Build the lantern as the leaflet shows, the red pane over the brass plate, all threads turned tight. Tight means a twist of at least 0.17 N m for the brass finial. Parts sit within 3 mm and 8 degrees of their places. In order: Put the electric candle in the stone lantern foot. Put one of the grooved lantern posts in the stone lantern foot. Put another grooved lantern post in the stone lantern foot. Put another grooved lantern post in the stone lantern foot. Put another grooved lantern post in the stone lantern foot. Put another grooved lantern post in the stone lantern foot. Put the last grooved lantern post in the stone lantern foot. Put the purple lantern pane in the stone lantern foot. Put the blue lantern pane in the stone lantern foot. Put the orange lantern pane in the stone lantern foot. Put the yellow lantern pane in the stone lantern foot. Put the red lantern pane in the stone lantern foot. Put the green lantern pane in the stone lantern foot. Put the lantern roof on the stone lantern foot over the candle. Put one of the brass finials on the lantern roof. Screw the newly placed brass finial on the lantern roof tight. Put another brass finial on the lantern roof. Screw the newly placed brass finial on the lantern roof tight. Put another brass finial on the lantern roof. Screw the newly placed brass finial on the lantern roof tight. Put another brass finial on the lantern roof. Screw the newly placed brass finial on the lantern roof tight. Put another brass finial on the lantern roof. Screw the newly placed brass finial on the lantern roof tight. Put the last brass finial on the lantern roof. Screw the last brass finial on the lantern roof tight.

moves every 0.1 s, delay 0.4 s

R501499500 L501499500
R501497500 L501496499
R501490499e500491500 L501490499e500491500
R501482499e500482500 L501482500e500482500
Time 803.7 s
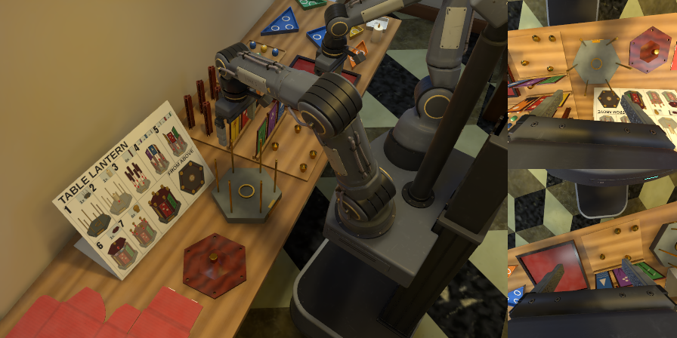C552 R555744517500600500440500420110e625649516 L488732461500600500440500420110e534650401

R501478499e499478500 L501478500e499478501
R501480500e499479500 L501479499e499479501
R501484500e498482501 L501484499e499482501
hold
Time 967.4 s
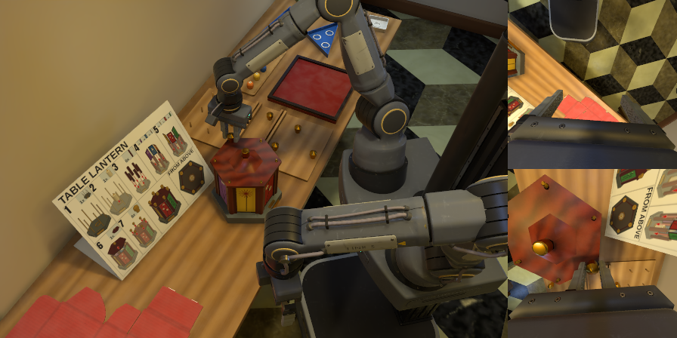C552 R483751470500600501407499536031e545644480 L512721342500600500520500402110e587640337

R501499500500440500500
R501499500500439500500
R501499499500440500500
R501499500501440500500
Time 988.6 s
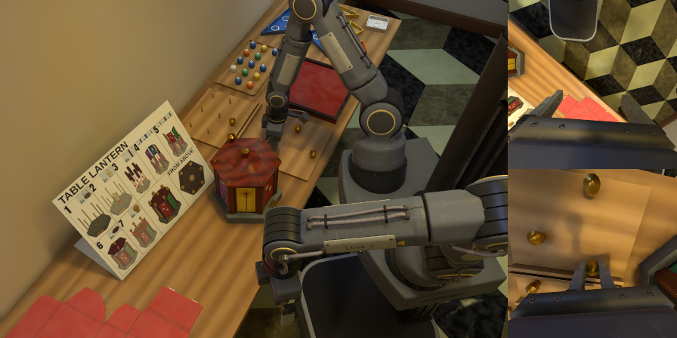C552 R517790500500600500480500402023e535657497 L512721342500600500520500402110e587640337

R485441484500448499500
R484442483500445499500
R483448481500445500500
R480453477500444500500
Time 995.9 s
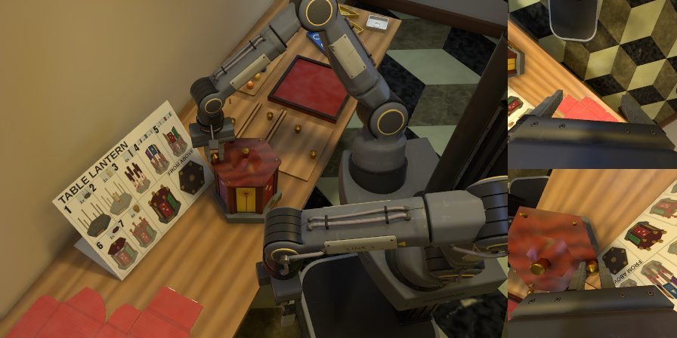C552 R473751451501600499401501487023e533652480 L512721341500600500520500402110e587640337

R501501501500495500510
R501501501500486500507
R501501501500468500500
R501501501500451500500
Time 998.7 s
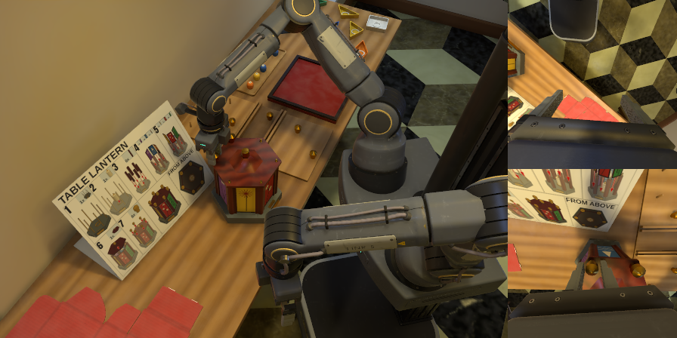C552 R473751452500600500536500593030e527669504 L512722342500600500520500402110e587640337

R501499501500557500500e503491492
R501499501500560500500
R501499501500560500500
R501499501500561500500
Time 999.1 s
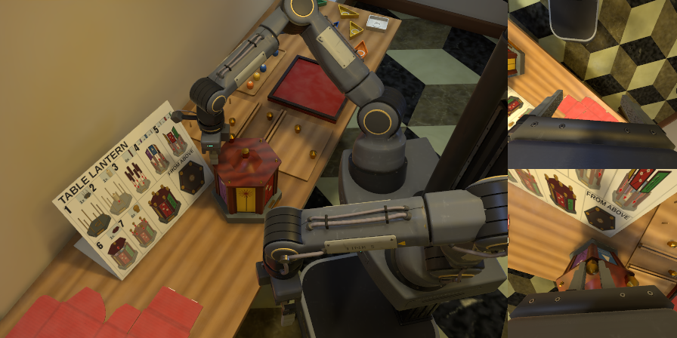C552 R473751452500600500510500600023e526670504 L512721342500600500520500402110e587640337

R501499501500560500500e502491490
R501499501500560500500
R501499501500561500500
R501499501500560500500
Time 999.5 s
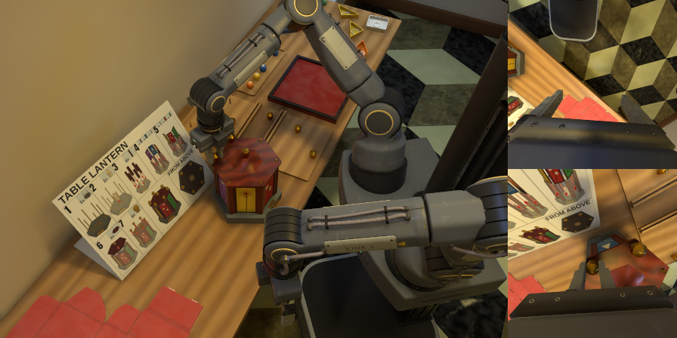C552 R473751452500600500582500557022e528665500 L512721341500600500520500402110e587640337

R501499501500559500500
R501499501500559500500e501494490
R501499501500561500500
R501499501500561500500
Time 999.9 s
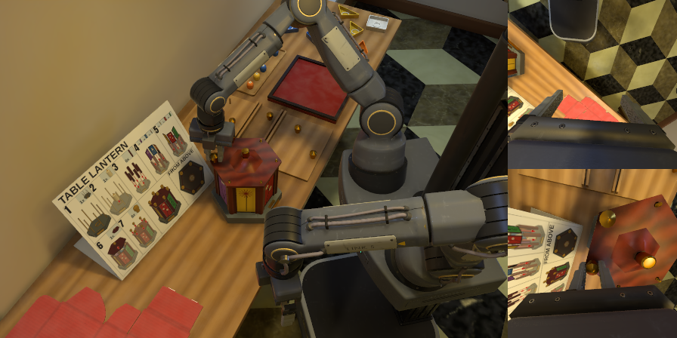C552 R472751452500600500598500483022e530661496 L512721342500600500520500402110e587640337

R501499501500560500500
R501499501500560500500
R501499500500560500500
R501499500500561500500e501496490
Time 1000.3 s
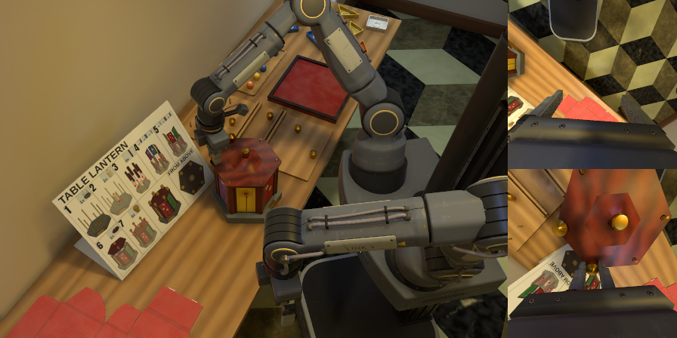C552 R472751452500600500539500408022e531657491 L512721342500600500520500402110e587640337

R501499500500560500500
R501499500500559500500
R501499500500559500500
R501499500500557500500
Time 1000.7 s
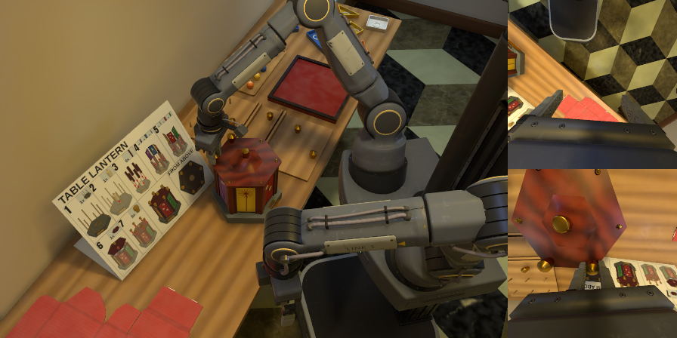C552 R472751452500600500453500412022e532654485 L512721342500600500520500402110e587640337

R501499500500535500500
hold
hold
hold
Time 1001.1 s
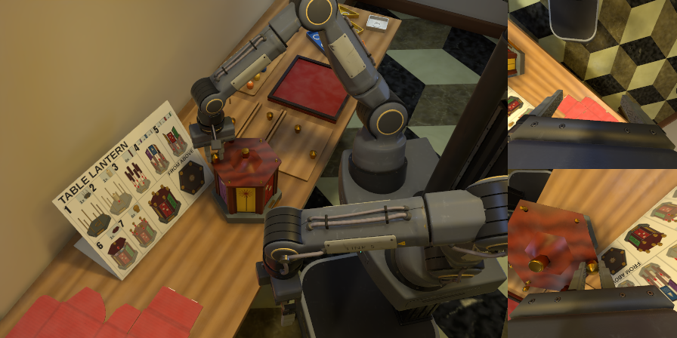C552 R472751452500600500402500482022e533652480 L512721342500600500520500402110e587640337

R501499500500494500510
R501499500500485500507
R501499500500467500500
R501500501500450500500e496506513
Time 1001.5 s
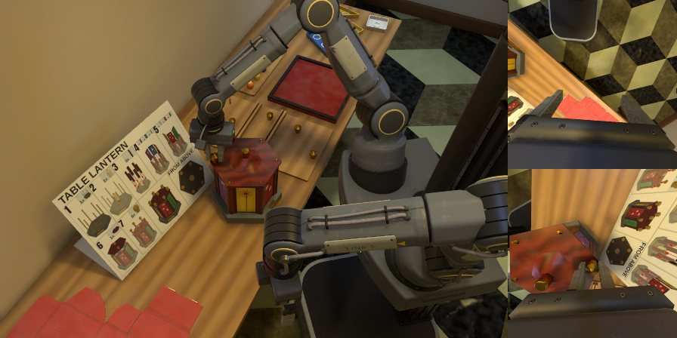C552 R473751452500600500401500513022e534651478 L512721342500600500520500402110e587640337

R501500501500442500500
R501500501500441500500
R502499500500440500500
R502499500500440500500
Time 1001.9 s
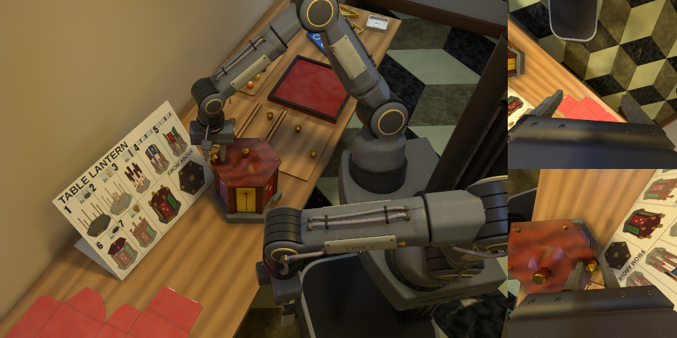C552 R472751452500600500401500488032e533651480 L512721342500600500520500402110e587640337

R501499500500440500500e495509513
R501500500500440500500
R501500500500439500500
R501499500500439500500
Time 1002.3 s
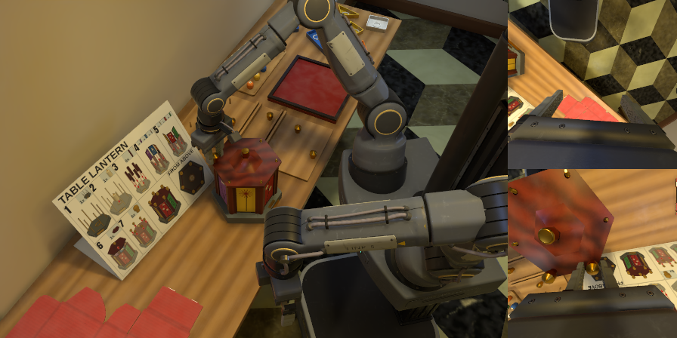C552 R473751452500600500445500416029e532654485 L512721342500600500520500402110e587640337

R501499501501440500500
R501500501500440500500e495510512
R501500500500440500500
R501499500500441500500
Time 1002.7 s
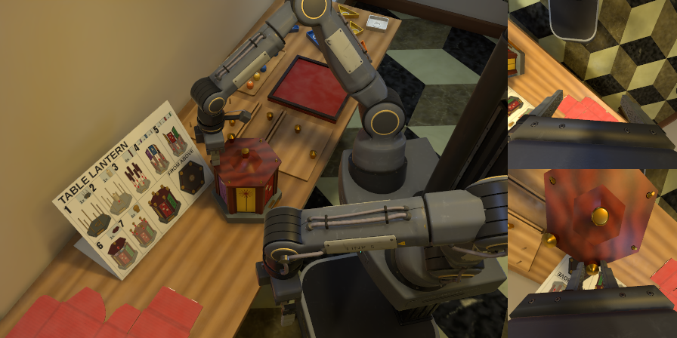C552 R473751452500600500531500405029e531657491 L512721342500600500520500402110e587640337

R501499500500440500500e495512512
R501500500500440500500
R501500500500441500500
R501499500500441501500
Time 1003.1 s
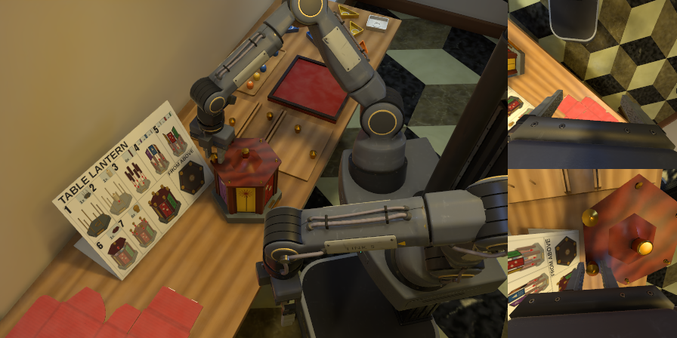C552 R473751452500600500589500454029e530660496 L512721342500600500520500402110e587640337

R501499500500441501500
R501499500500442500500e495514511
R501500500500446500500
R501500500500456500470
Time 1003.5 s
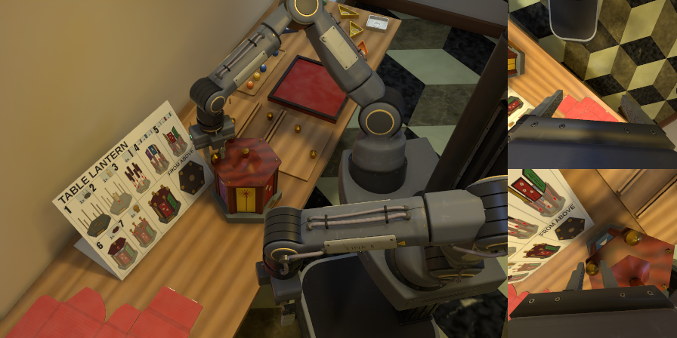C552 R473751452500600500586500551029e528665500 L512721342500600500520500402110e587640337

R501499500500468500500
R501499500500485500500
R501499500500516500500
R501499501500544500500e502493494
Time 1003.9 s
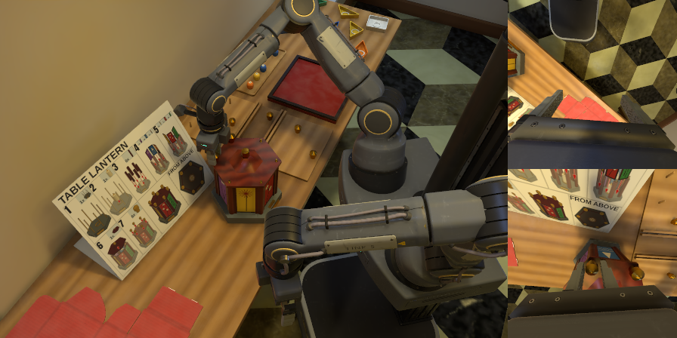C552 R472751452500600500520500598029e526670505 L512721342500600500520500402110e587640337

R501499501500558500500
R501499501500561500500
R501499500501560500500
R501499500500561500500e502490490
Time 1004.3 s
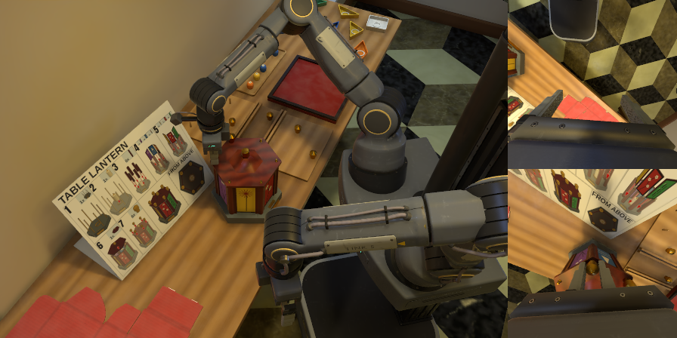C552 R472751452500600500501500600023e526671505 L512721342500600500520500402110e587640337

R501499500500561500500
R501499501500560500500
R501499501500561500500
R501499500500561500500
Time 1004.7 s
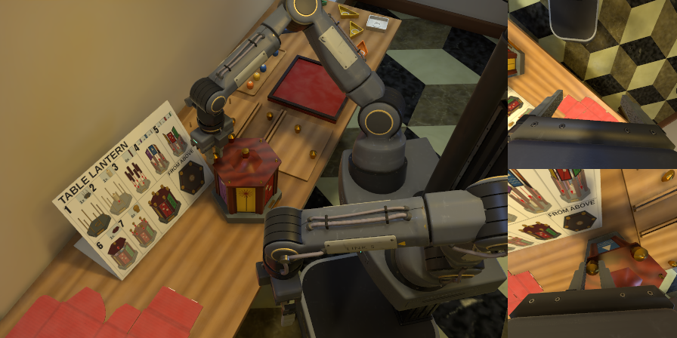C552 R472751452500600500577500564023e528666501 L512721342500600500520500402110e587640337

R501499500500560500500e501494490
R501499500500559500500
R501499501500559500500
R501499501500560500500
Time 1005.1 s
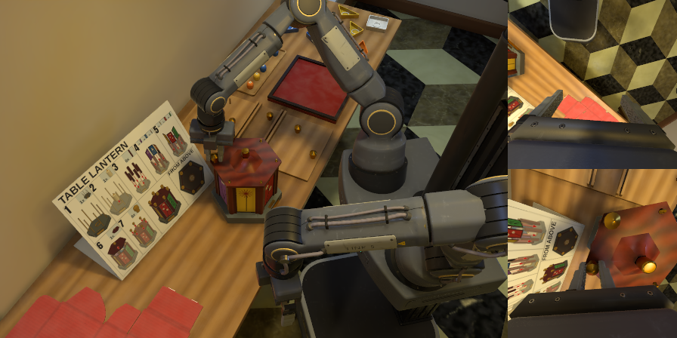C552 R473751452500600500598500479023e529661496 L512722342500600500520500402110e587640337

R501499501500560500500
R501499501500560500500
R501499501500560500500
R501499501500560500500e501496491
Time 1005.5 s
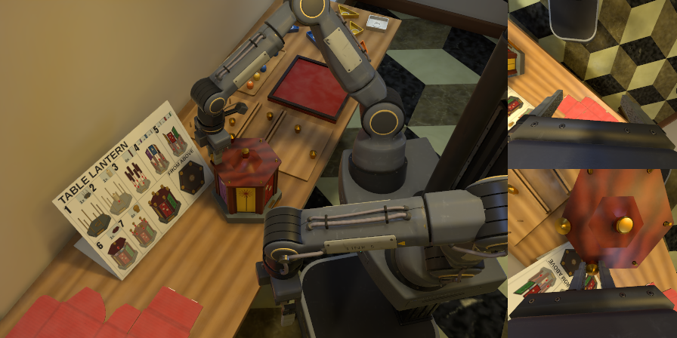C552 R473751452500600500556500417023e531658492 L512721342500600500520500402110e587640337

R501499501500560500500
R501499501500560500500
R501499501500560500500
R501499501500556500500
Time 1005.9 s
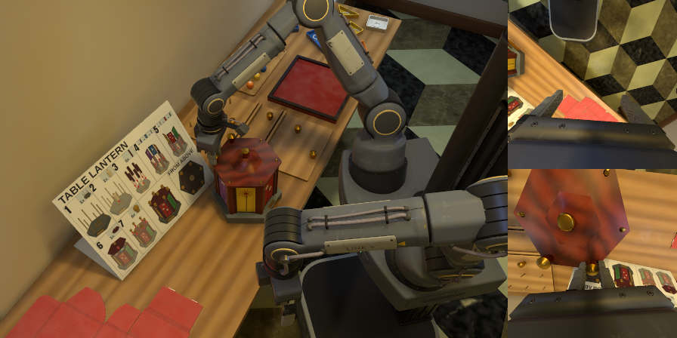C552 R473751452500600500460500408023e532654486 L512721341500600500520500402110e587640337

R501499501500536500500
hold
hold
hold
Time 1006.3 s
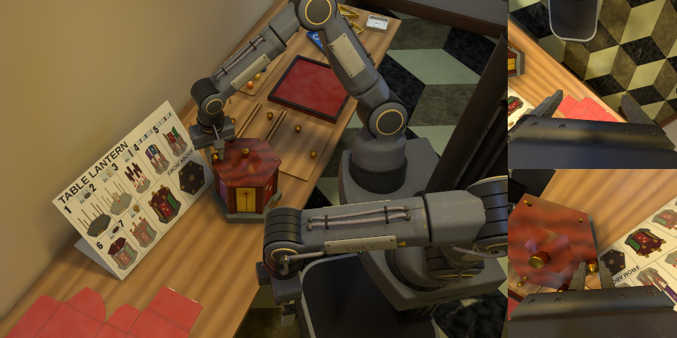C552 R473752452500600500404500473023e533652481 L512721341500600500520500402110e587640337

R501499501500494500510
R501499501500485500507
R501499501500468500500
R501499501500453500500
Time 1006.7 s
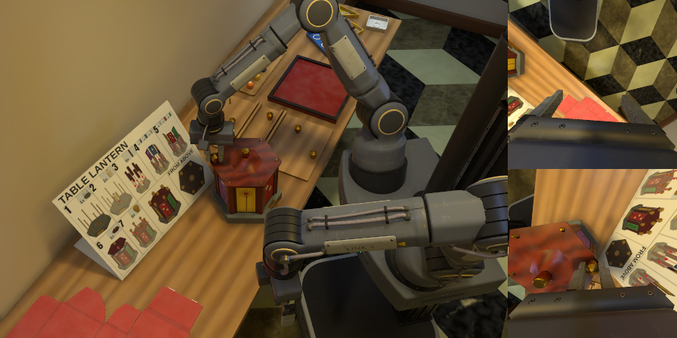C552 R473752452500600500400500505023e533651479 L512722341500600500520500402110e587640337

R501499500500446500500e496507514
R501500500500444500500
R501500500500444500500
R501500500500446500500
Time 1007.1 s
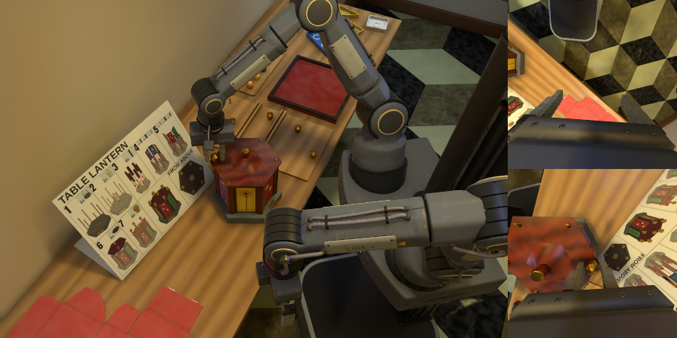C552 R473751452500600500402500482033e533652480 L512721342500600500520500402110e587640337

R501499500500445500500
R501499500500445500500
R501499500500446500500e496509512
R501500500500444500500
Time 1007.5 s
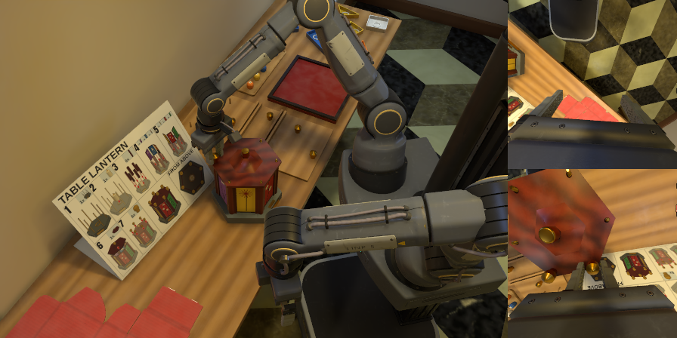C552 R472752452500600500446500416030e532654486 L512721342500600500520500402110e587640337

R501500500500445500500
R501499500500446500500
R501499500500445500500
R501499500500445500500
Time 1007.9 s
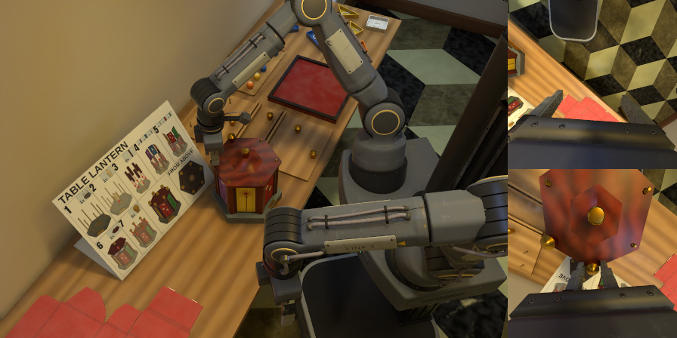C552 R472751452500600500515500401030e531657490 L512721342500600500520500402110e587640337

R501499500500445500500e495511512
R501500500500445500500
R501500500500445500500
R501499500500445501500
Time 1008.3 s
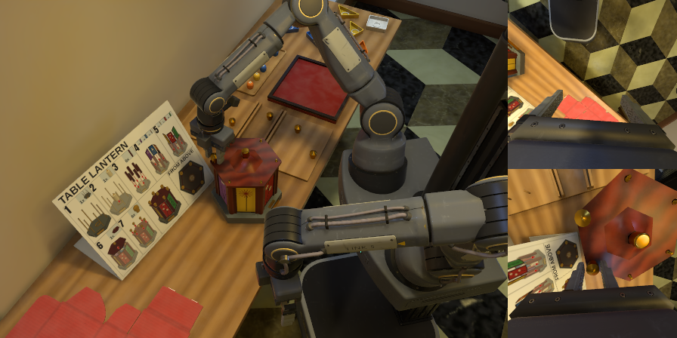C552 R472751452500600500588500452030e530660495 L512721342500600500520500402110e587640337

R501499500500444501500
R502500500500445500500e495513511
R501500500500444500500
R501500500500447500500
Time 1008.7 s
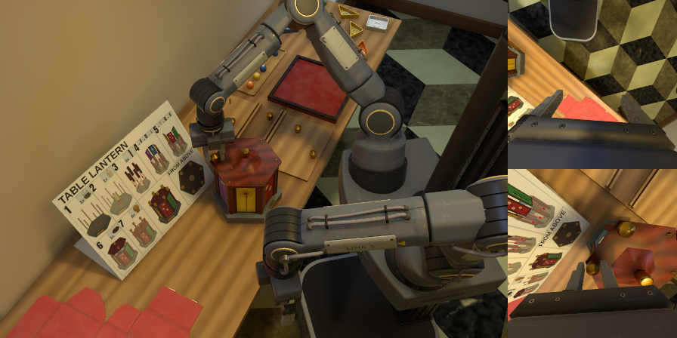C552 R472752452500600500595500530030e528664499 L512721342500600500520500402110e587640337

R501499500500451500500
R501499500500456500470
R501499501500468500500
R501499500500485500500
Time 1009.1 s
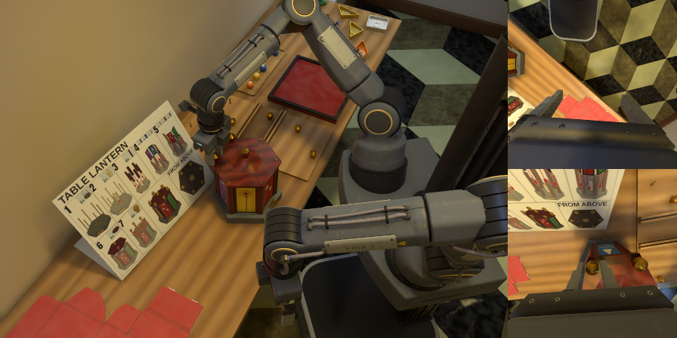C552 R472752452500600500541500591030e527669504 L512721342500600500520500402110e587640337

R501499500500515500500e500500499
R501499500500543500500
R501499500500557500500
R501500500500558500500
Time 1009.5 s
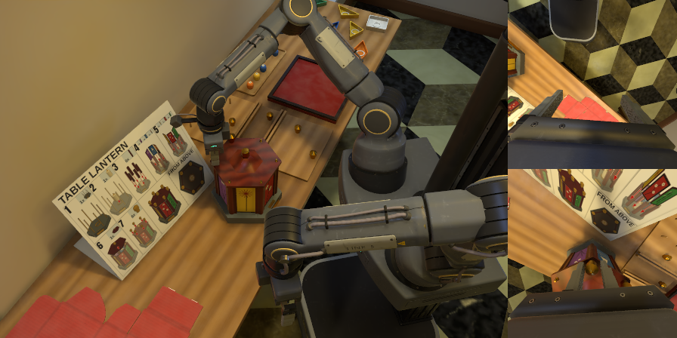C552 R472752452500600500484500599030e526672506 L512721342500600500520500402110e587640337

R501499501500558500500e502490491
R501499501500559500500
R501499501500558500500
R501499501500558500500
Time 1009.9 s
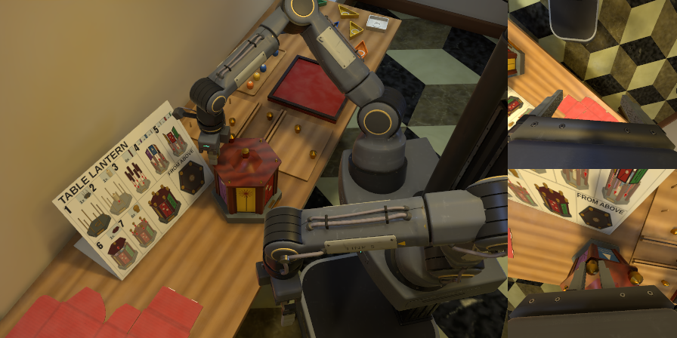C552 R473752452500600500528500596022e527669504 L512721342500600500520500402110e587640337

R501499501500559500500e502492490
R501499501500559500500
R501499501500558500500
R501499501500558500500
